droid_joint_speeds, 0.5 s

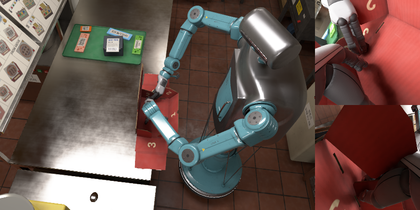R joints 80 40 -123 96 106 9 -73, 481 -102 871, 56 17 -81, -4 98 18, 0, tips 10 42 123, 22 54 126, 4 54 126. L joints 49 17 -60 79 62 -58 -46, 493 10 877, 21 3 -98, -6 100 2, 96, tips 15 12 123, 21 -104 125, 4 -106 125. Torso joints 381. Base. Camera 407 751 2115, 2 -54 -84, -99 -11 4

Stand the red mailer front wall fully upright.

[0.00, 0.00, 0.00, 0.00, 0.01, 0.00, 0.00, 1.00, 0.004, 0.031, -0.020, -0.003, -0.021, -0.012, 0.000, -0.011, -0.005, 0.13, 0.07, 0.06, 0.28, 0.02, -0.24, 0.22, 0.20, 0.000, -0.030, 0.001, -0.001, 0.025, 0.002, 0.000, 0.026, 0.001, 0.000, 0.000, 0.000, 0.000]
